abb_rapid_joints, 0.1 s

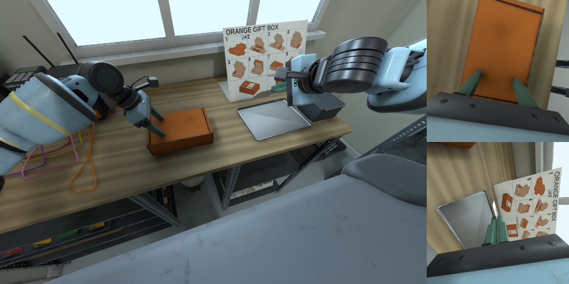R joints 139 78 -104 135 54 -68 -23, 508 -338 192, 76 -2 -65, 65 -3 76, 0. L joints 106 23 -75 79 92 -80 -39, 579 47 78, 0 -39 -92, -100 5 -2, 69. Torso joints 402. Base. Head -18 53. Camera 184 -23 449, 57 -19 -80, -31 -95 0
T_ROB_R: MoveAbsJ [138.6,78.1,-104.2,134.8,53.9,-67.7,-22.8], vmax, fine, tool0;
T_ROB_R: g_MoveTo 0.0;
T_ROB_L: MoveAbsJ [106.3,23.2,-75.5,79.3,91.6,-79.7,-39.4], vmax, fine, tool0;
T_ROB_L: g_MoveTo 69.0;
Set_torso [402.3];
Set_base [0.0,0.0,0.0];
Set_head [-18.0,53.0];

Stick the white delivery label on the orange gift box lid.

T_ROB_R: MoveAbsJ [139.4,63.3,-106.9,134.8,48.6,-73.0,-7.2], vmax, fine, tool0;
T_ROB_L: MoveAbsJ [106.0,22.5,-75.8,77.7,92.1,-80.2,-40.0], vmax, fine, tool0;
T_ROB_L: g_MoveTo 69.5;
Set_torso [400.1];
Set_base [0.2,0.0,0.0];
Set_head [-17.9,53.0];
